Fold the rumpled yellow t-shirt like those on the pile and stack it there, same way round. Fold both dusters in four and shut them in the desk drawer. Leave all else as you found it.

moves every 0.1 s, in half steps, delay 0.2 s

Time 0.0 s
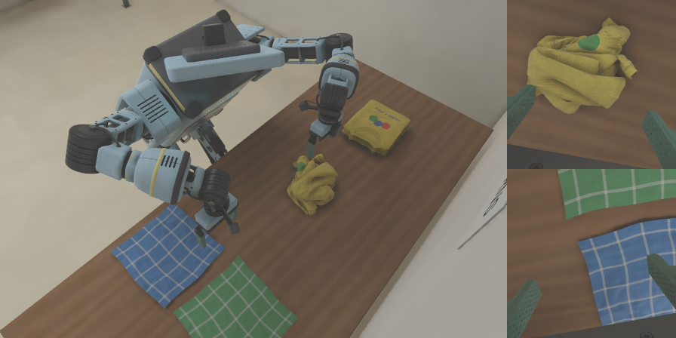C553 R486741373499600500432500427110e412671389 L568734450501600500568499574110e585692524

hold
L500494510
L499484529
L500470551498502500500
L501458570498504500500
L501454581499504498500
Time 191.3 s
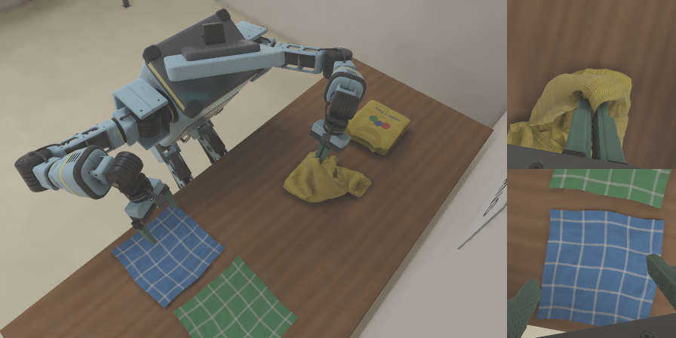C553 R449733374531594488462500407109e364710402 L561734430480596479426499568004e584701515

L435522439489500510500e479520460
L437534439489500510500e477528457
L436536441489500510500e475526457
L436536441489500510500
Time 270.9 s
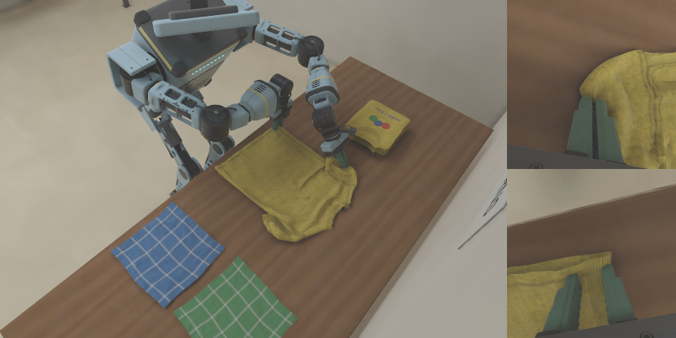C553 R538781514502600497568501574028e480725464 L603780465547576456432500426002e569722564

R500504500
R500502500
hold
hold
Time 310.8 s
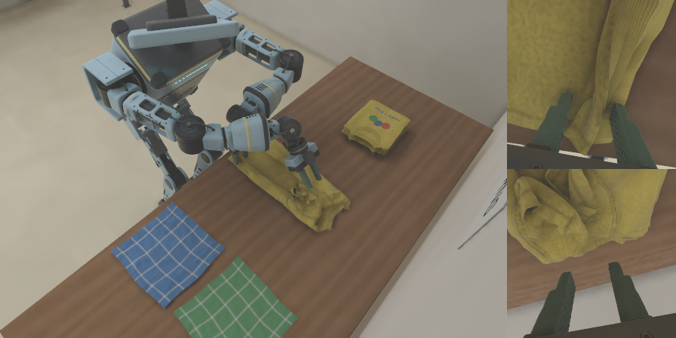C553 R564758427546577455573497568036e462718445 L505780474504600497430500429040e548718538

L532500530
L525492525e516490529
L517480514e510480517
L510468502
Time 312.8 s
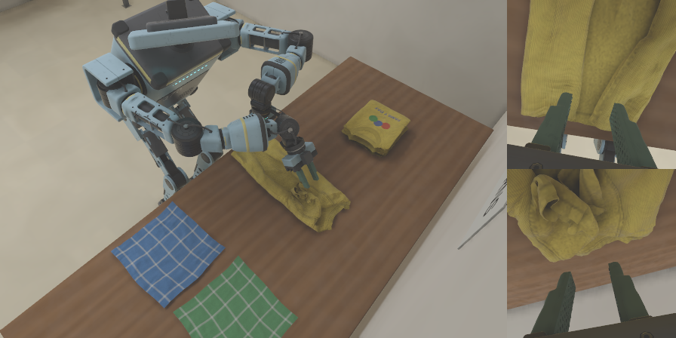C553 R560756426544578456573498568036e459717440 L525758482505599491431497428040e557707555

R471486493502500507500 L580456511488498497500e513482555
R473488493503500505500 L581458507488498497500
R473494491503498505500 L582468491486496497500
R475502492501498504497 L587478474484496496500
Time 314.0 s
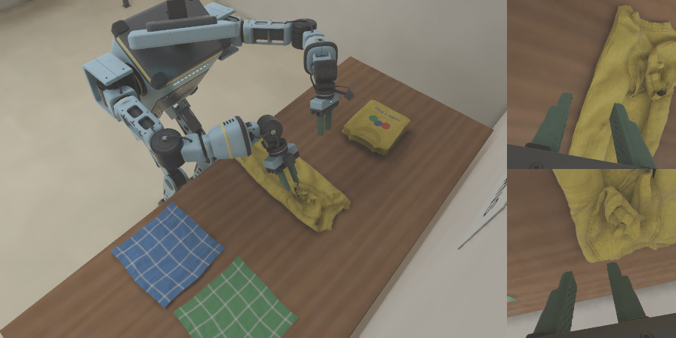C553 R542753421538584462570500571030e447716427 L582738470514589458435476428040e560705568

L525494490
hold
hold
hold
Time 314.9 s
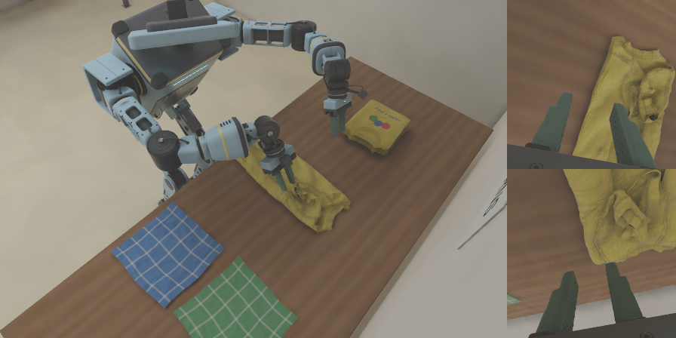C553 R542755420538584462571500571019e445716426 L587737468515588455435474429040e560705566

R523546491497500495492
R523550491495500495500
R520552493495500495500
R517552496
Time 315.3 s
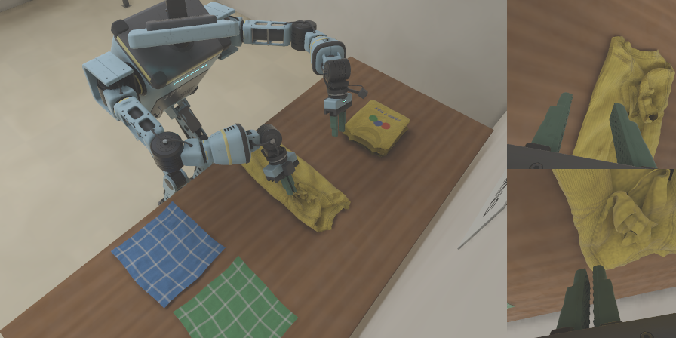C553 R546763419540582460571500571006e448720428 L587737468515588455435474429040e560705566

R516552502
R521540513
R527524525
R535510535
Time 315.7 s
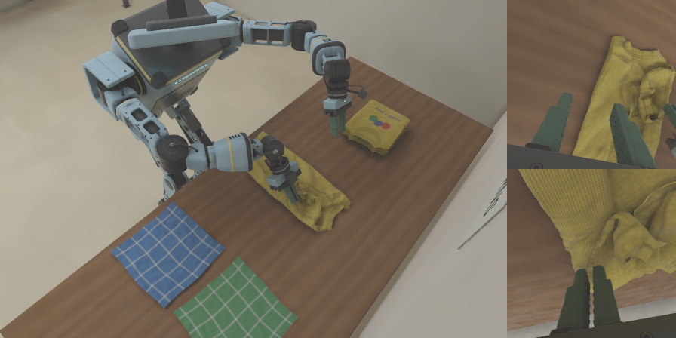C553 R551775420542581459571500571006e451726432 L587737468515588455435474429040e560705566

R538504538
R540502540
R540502540
R540502540
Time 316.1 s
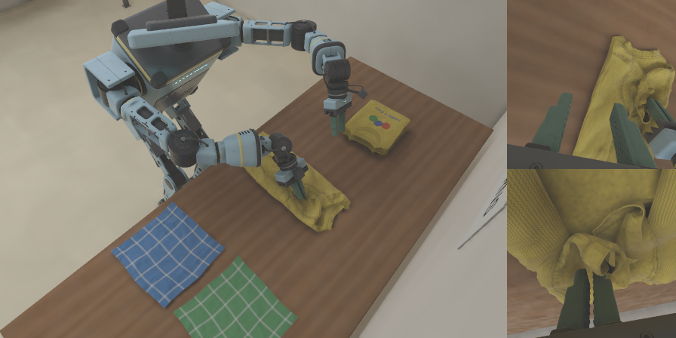C553 R559776428542581459571500571006e459727441 L587737468515588455435474429040e560705566

R538500538500500500503
R526486529
R512470517498500500503
R499458504
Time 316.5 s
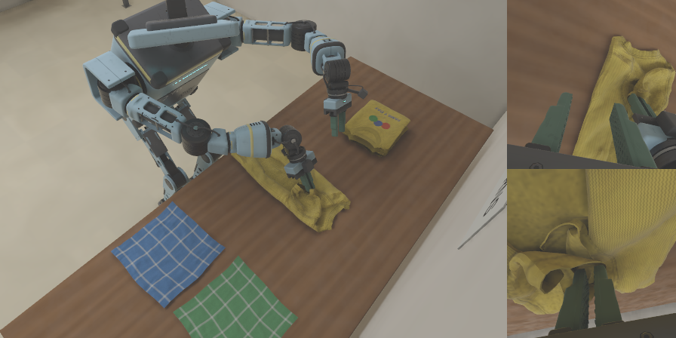C553 R566774436541581459571500571011e466726452 L587737468515588455435474429040e560705566

R490452498500500500504
R479454485502502500500
R471460476501504502505e482476465
R466468471503506503500e476476461
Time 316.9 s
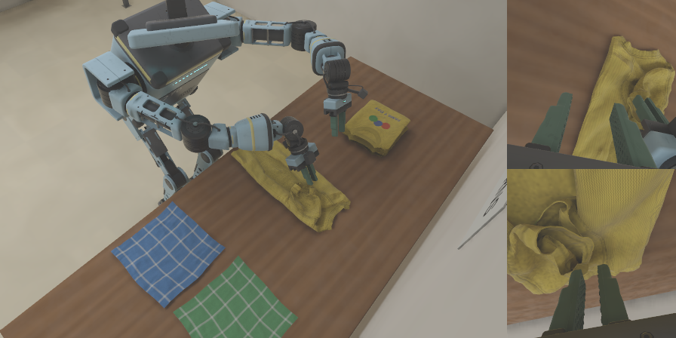C553 R563764434541581458571500570019e464721448 L587737468515588455435474429040e560705566

R464470469503508503504
R461474466503510503500
R461472466503510503504
R461474466503508503500
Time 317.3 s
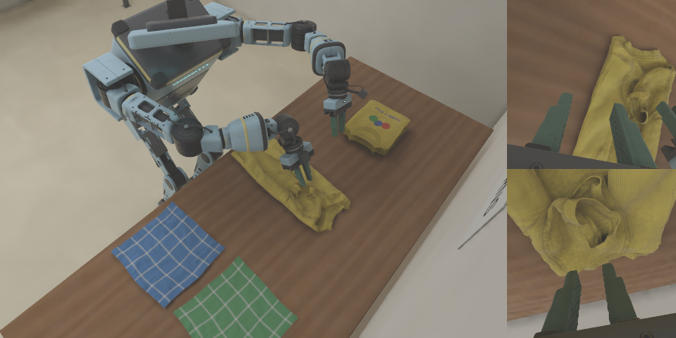C553 R556758428537583458575500566024e459717440 L587737468515588455435474429040e560705566

R465474467503508503500
R472478473503508503500
R480486481
R490494491
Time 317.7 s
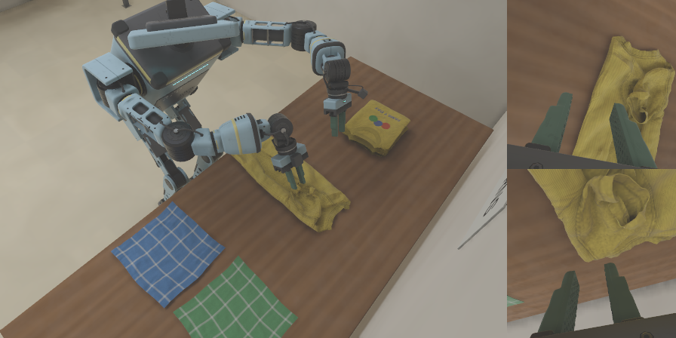C553 R548753421533584458579500561028e454715434 L587737468515588455435474429040e560705566

R497498497500502502503
R500500500
R500500500500500500500
hold
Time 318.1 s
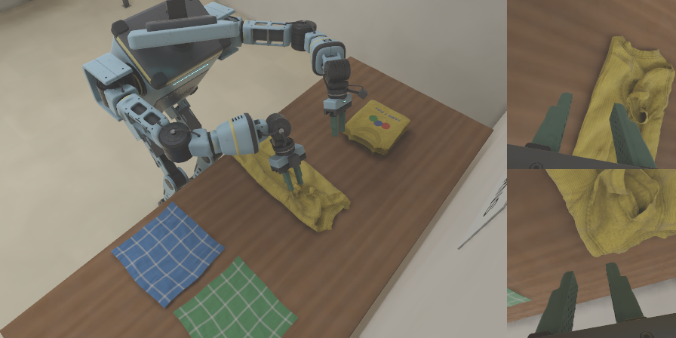C553 R547752420532585458580500560031e453714434 L587737468515588455435474429040e560705566

hold
hold
hold
R507512498501498494494
R515524496503494488485
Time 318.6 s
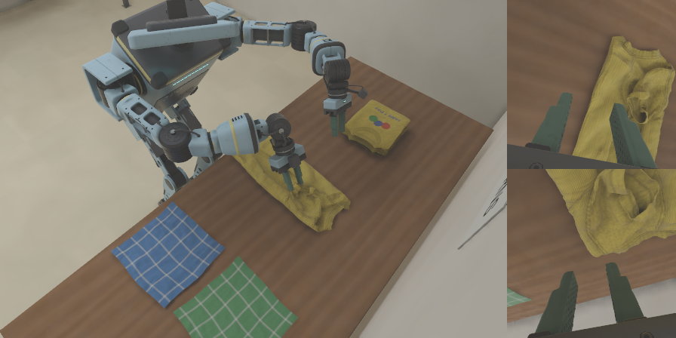C553 R547752420532585458580500560031e453714433 L587737468515588455435474429040e560705566

R526536494502490482500
R532542493504488476492
R533548492504488474500
R532548493504488476500
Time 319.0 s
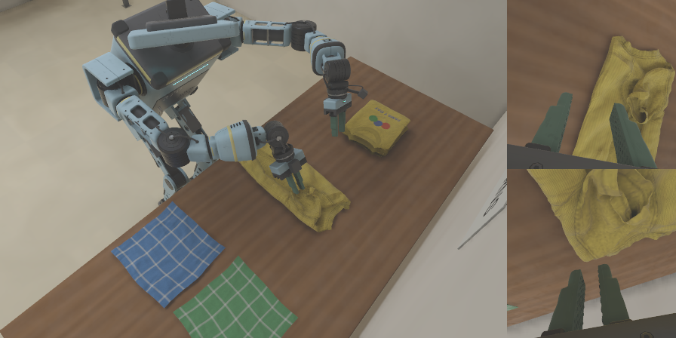C553 R552759418545581462575489565005e451721431 L587737468515588455435474429040e560705566

R529550499502492484500
R524550504
R527540517
R530528528
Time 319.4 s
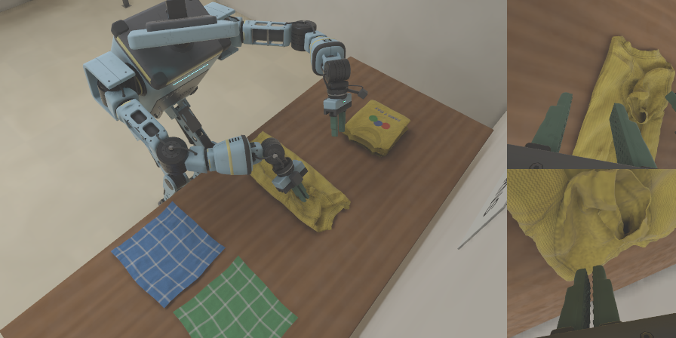C553 R558770418556575466569479569005e450729432 L587737468515588455435474429040e560705566

R535516535
R538506540
R539502544
R541504545
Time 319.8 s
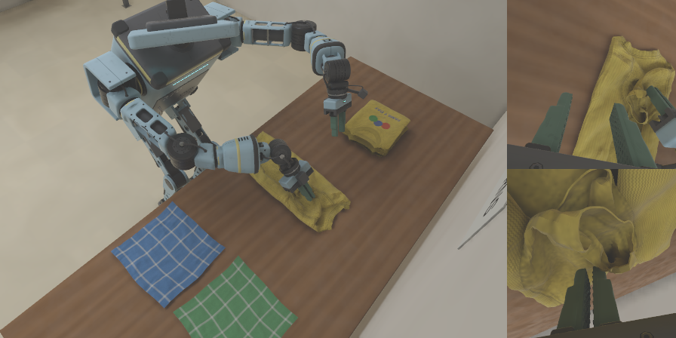C553 R566774425557575466569479569005e458730441 L587737468515588455435474429040e560705566

R539506544
R537504544500500500503
R526494535
R515480524500500500504
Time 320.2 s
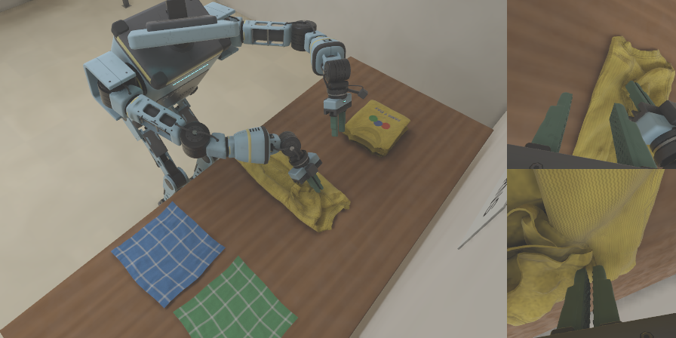C553 R574775435556575466569479569007e466729453 L587737468515588455435474429040e560705566

R500462508
R489450495500500500503e491472471
R477452486501502504500
R467460482502506507504
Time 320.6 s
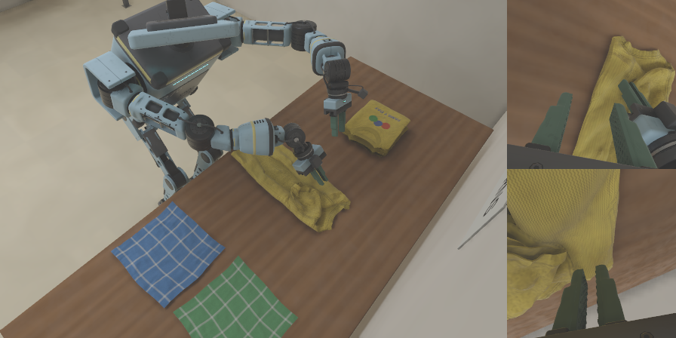C553 R575768437556575466569479569014e467725453 L587737468515588455435474429040e560705566

R459470476502512511500
R454476470501514515503
R450480469503514515500
R450480467503516515504
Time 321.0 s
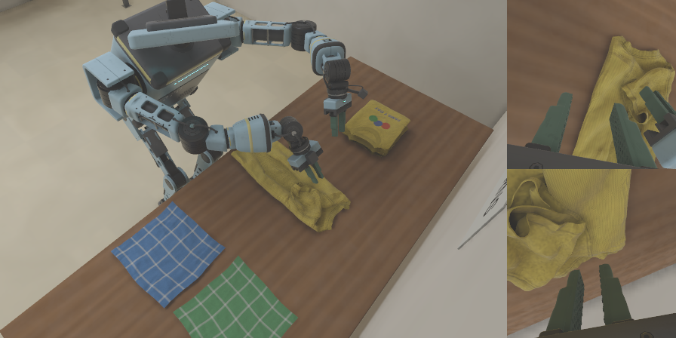C553 R565760432546580463577485563021e463721446 L587737468515588455435474429040e560705566

R450480467503516515500
R450480469503514515503
R450478469503514515500
R452480470503516515500
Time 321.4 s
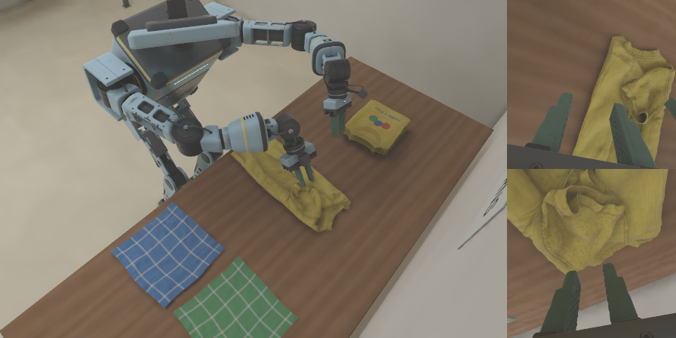C553 R554755424533585460584493553028e460717441 L587737468515588455435474429040e560705566

R461484476501512513500
R471488483500508510500
R486494490
R497498497501502502503
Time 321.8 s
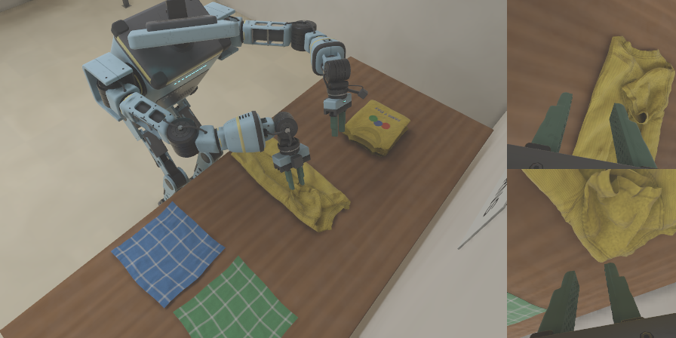C553 R546752420522588458589500546028e458714439 L587737468515588455435474429040e560705566

hold
R500500502500500500500
R500502500
hold
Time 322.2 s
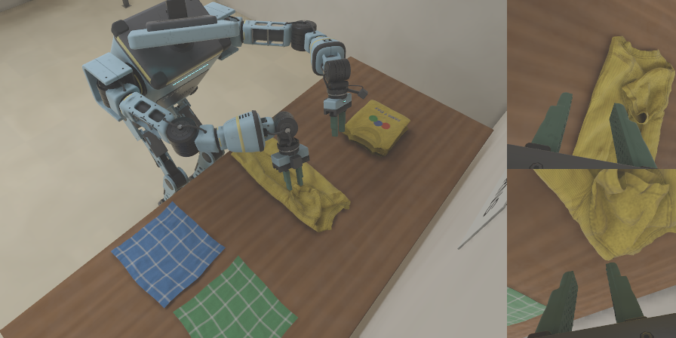C553 R546752420521588458589500546031e458714439 L587737468515588455435474429040e560705566

hold
hold
B504501500
B514503500
B529505500
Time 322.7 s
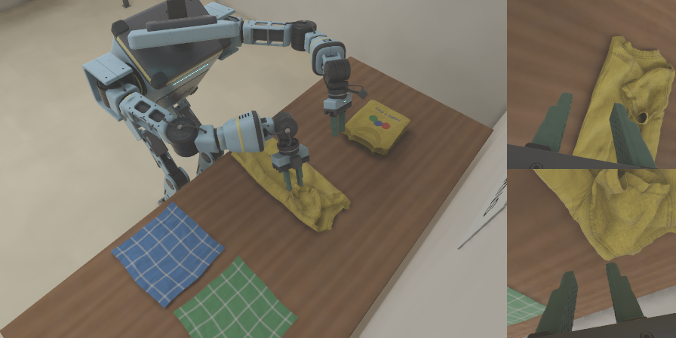C553 R546752420521588458589500546031e459714438 L587737468515588455435474429040e561705566

B543508501
B552509501
B555510501
B552509501
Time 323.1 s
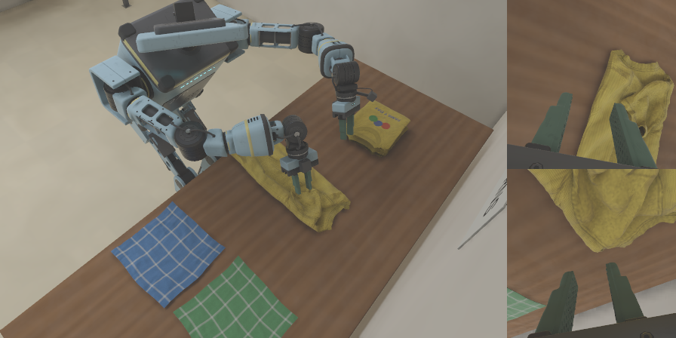C553 R558752412522588458589500546031e473714429 L599737461515588455435474429040e575705557

B545508500
B533506500
B518504500
hold
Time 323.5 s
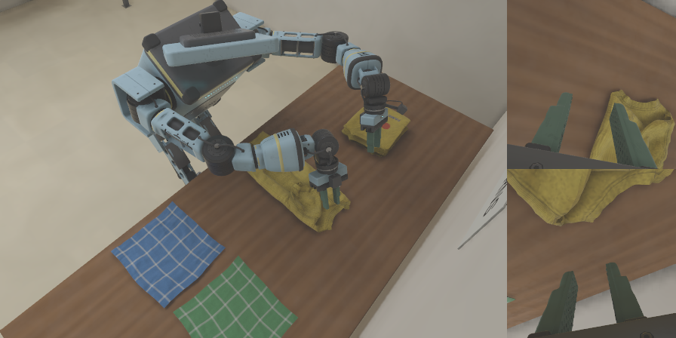C553 R578753400521588459589500546031e490714418 L619738449515588455435474428040e592705546

hold
hold
hold
hold
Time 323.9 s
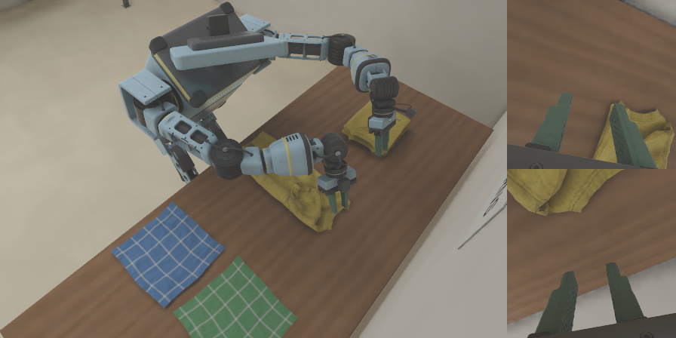C553 R579752399522588458589500546031e492714418 L620737448515588455435474429040e593705546

hold
hold
hold
R500500500
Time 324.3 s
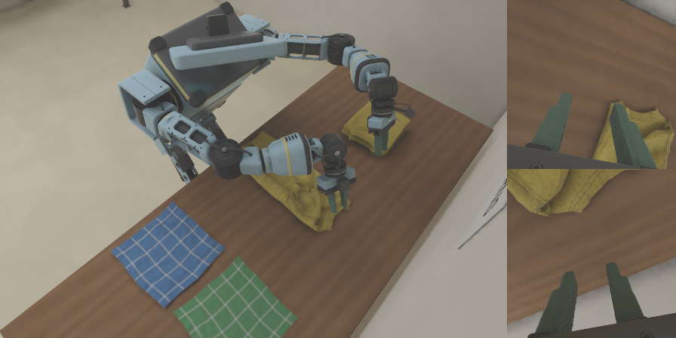C553 R580752399521588458589500546031e492714418 L620737448515588455435474428040e593705546

hold
R498500500502502499500 L499502498500504498500
R496502499507508498500 L493506494501510496500
R492506500511516497500 L486512490501520494500
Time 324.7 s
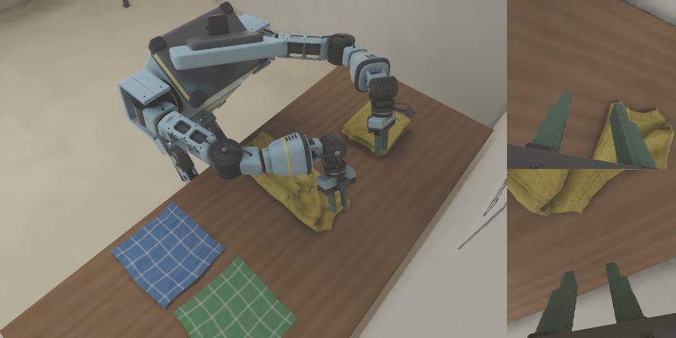C553 R579752399522589459589499545031e491714418 L620738448515588454433475430040e593705546

R487510501515522496500 L481516485502528492500
R485510501520524495500 L478518482502534490500
R486508499520526495500 L476520482502536490500
R484508498520528495500 L478520482502536490500
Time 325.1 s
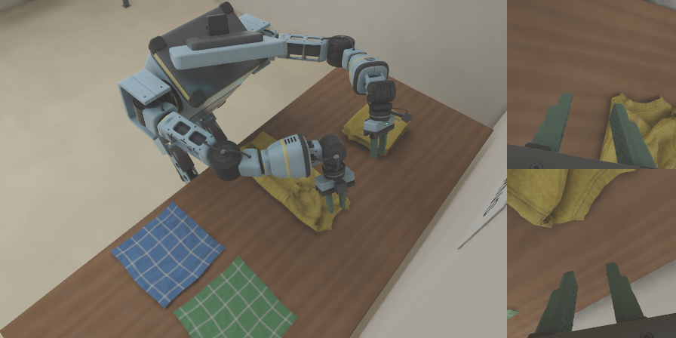C553 R577754399519593467595491529031e491716417 L616741444510588453418481446040e593707544

R485510501520528493500 L478520482502536490500
R485510501520526493503 L478520482502536490500
R485508501520526495500 L476522482502536490500
R485510501522526495500 L478520482502536490500
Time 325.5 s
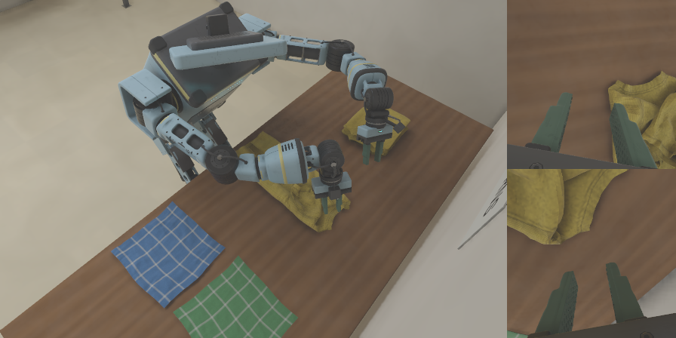C553 R574756399518596477598484509034e488718414 L612745441505588453406488467040e592710541

R487510501522526493500 L477520484502534490500
R487508501520526493500 L477520484502534490500
R487508501520526495500 L477520484502536490500
R487508501520528495500 L478520482502536490500
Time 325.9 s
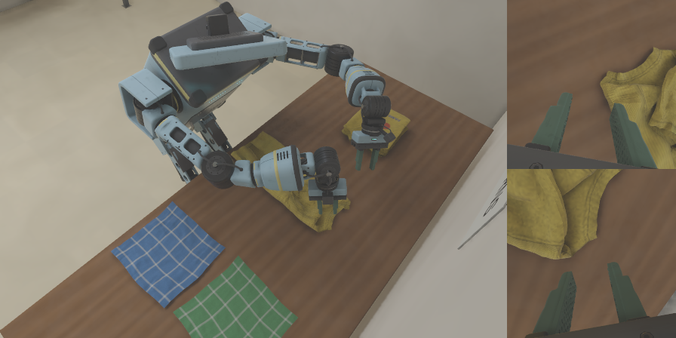C553 R570758400519598490596479483034e485721412 L606750437498589455400496497040e591712537

R485508501520528493500 L478520482502536490500
R485508501520526493503 L477520484503536488500
R488506499520526495500 L477522484503534488500
R490508500520526495500 L477522484502534490497
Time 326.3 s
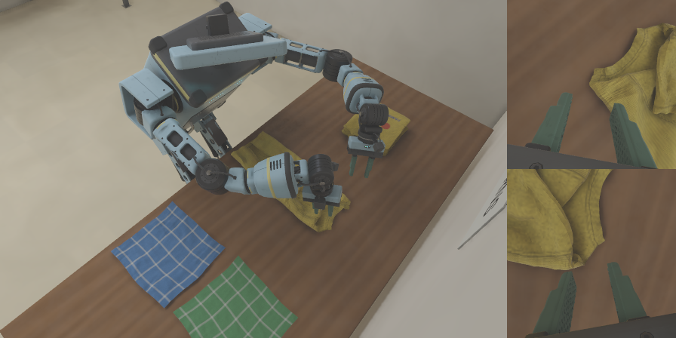C553 R568759400523597499590479463037e481726408 L601754433493590457402503521040e589714532

R489508502522526493500e475516484 L477520484502536490497
R487508501522526493500 L477520484502536490500
R486506499520526495500 L477522484502536490500
R490506500518524494500 L481520485502532490500
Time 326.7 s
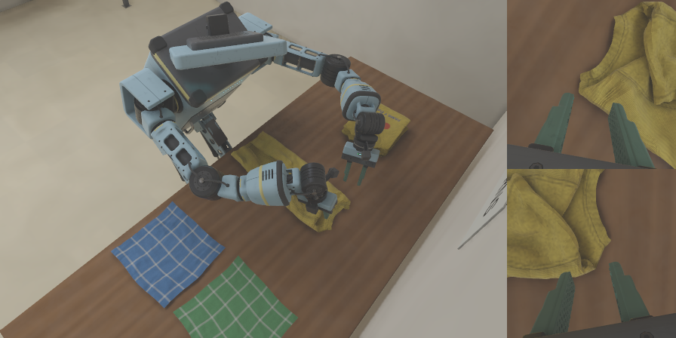C553 R565761400528596509580482442037e476729405 L596759430489592462412509547037e587716526

R492504500514520495500 L486514488502524492500
R494504501509512496500 L491508494501516496500
R498502500504504499500 L495504497
hold
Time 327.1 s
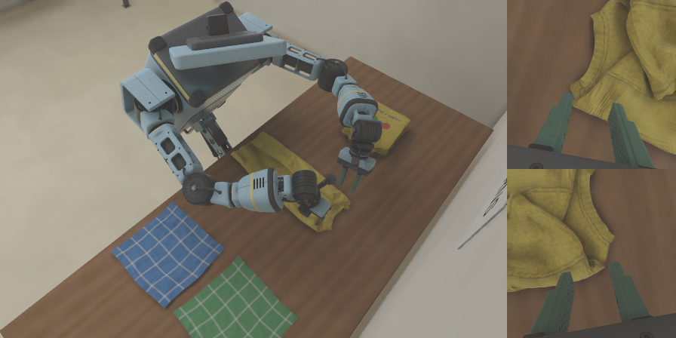C553 R563762400533593515570486430037e472734403 L593762427487593465424513563037e584717522

hold
hold
R500510500501500502500 L502512500502502500500
R500524500503502505500 L502524500506504501500
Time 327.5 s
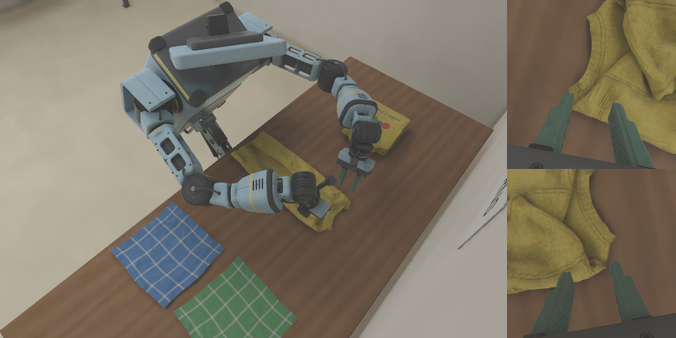C553 R563762400533593515570487429037e472733403 L593762427487593465424513564037e584717521

R502542500504502507500 L502540500509508504500
R502550499506502510500 L502550500509510506500
R500554500506502510500 L504556501509510506500
R500552500504502509500 L504552501509508504500
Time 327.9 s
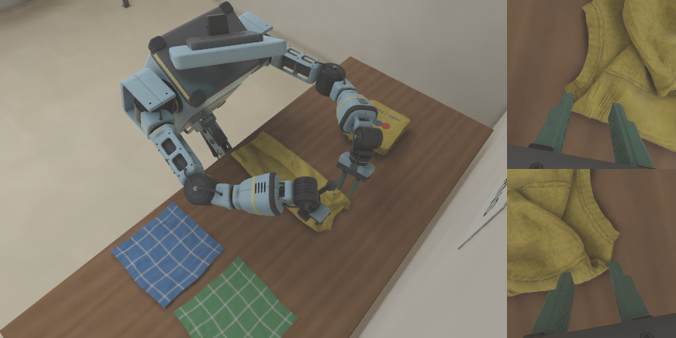C553 R563770400528594518569493428037e475736405 L593770427482594471427507568037e581721517

R500544500504502507500 L502542500509508504500
R500530500503502505500 L502530500505506503500
R500514498501500502500 L502516500
L500506500502500500497
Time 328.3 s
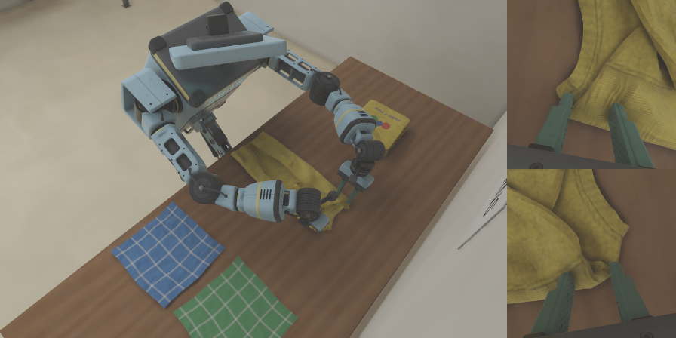C553 R563780400523595521568499427037e477738408 L594780427477595478431500573037e576724510

R502498500500500500497 L500500500502500500496
R500500500500500500509
L502502500500500500503
hold
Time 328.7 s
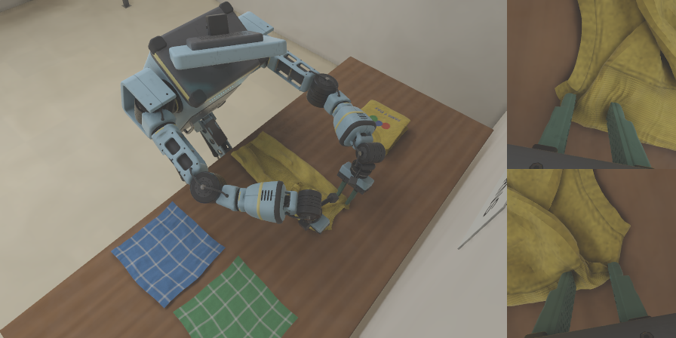C553 R564780400523595521569500427036e477738408 L594780427477595479432499573033e575724509

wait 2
R500502500
R502504500 L498504500
R502506500 L498506500
R501508502 L498506500
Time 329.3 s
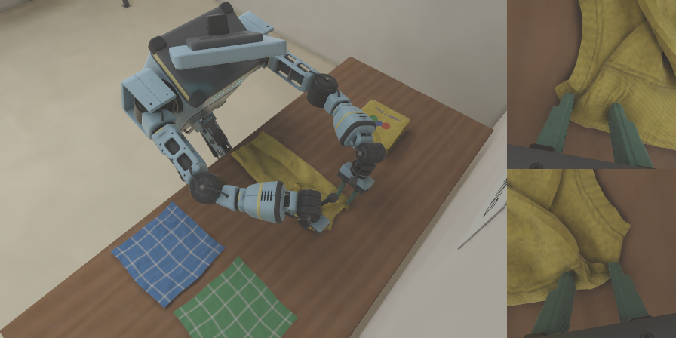C553 R564780400523595521569500427036e477738408 L594780427477595479432500573036e575725509

R499508504500500500490 L498506500500500500490
R499506506 L495506503
R497506505500500500490 L495508505500500500490
R497508505500500500490 L494508507500500500490
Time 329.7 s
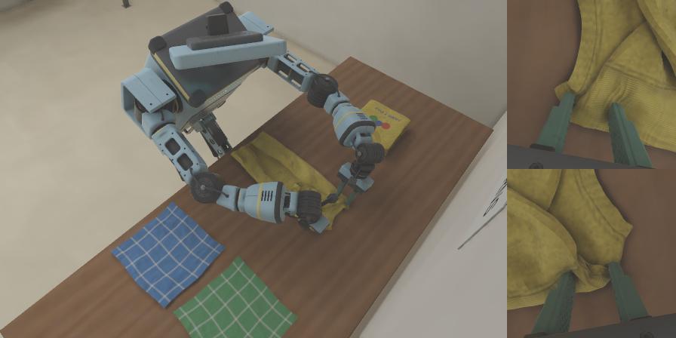C553 R564782400523595521569500427027e477739409 L594781427477595479432500573027e575725510

R497508505500500500490 L494508507500500500490
R497508505500500502492 L495508505
R496508507500500502493 L495508505502500500494
R497508505 L494508507502500500494
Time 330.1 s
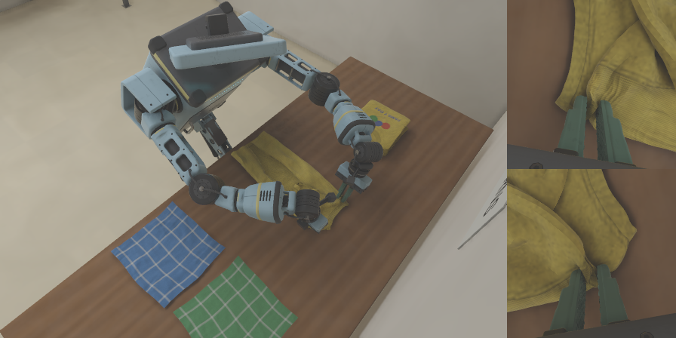C553 R563782401523595521569500427008e476740408 L593781428478595478431501573012e577725512

R497508503502500500495 L496508507
hold
hold
hold
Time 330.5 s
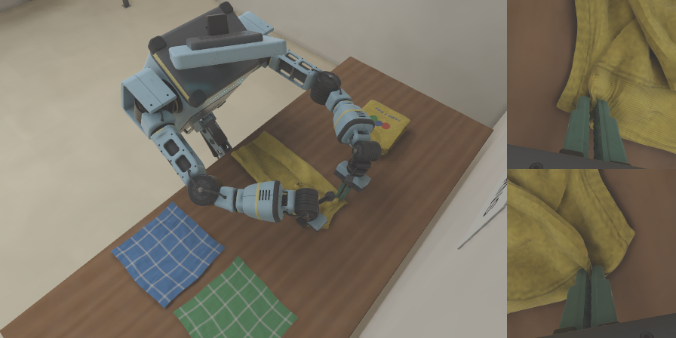C553 R562782402523595521569500427003e475741408 L592781429478595478431501573006e579726514

hold
R498494501499502498500 L498496501498500500500
R495476503497502495500 L497480503497498497500
R495452503494504490500 L499458506493496496500
R495434505495504488500 L496442507489496495500
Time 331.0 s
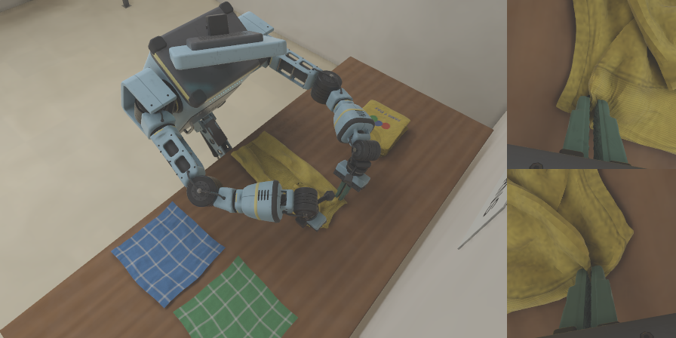C553 R562780403525595520568498427003e474741407 L591779430479595477431502572006e580725516

R489432510496504493500 L491436510491496496500
R486434515497502495500 L486436515494498499500
R481436518 L483438520
R478438521 L480438524
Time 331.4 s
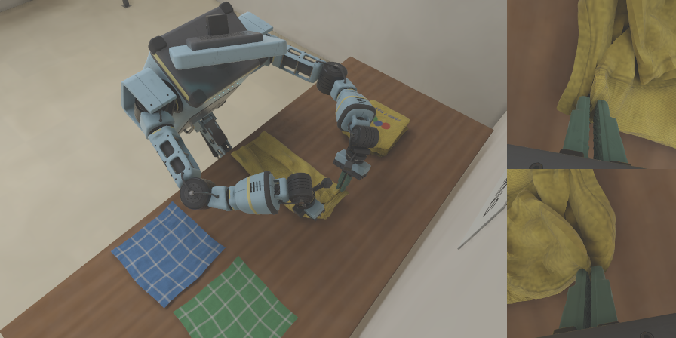C553 R559764405532594515565490425003e470738403 L589764433482594470429509570006e586720524

R477442527 L477442527
R474448531 L472446530
R467454535 L469452536
R464458537 L466458539
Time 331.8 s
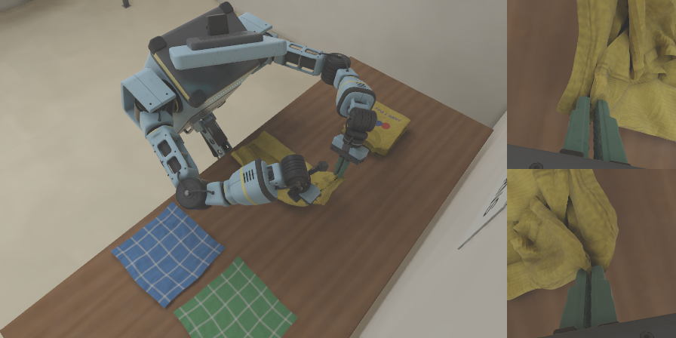C553 R555753411532594515565490425003e468735401 L584753438482594470429509570006e589714531

R472468530e486486488 L469468534
R482478522e488482489 L480476524
R489488512e492486492 L491488512
Re497496497
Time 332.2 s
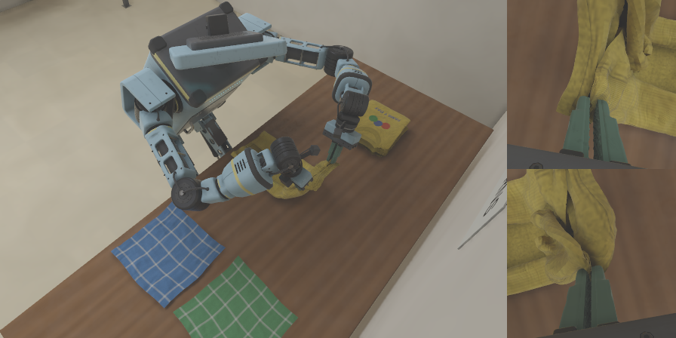C553 R548745417532594515566490425003e465732399 L578745445482594470429509570006e591711537

hold
hold
hold
B496500500
B485502500
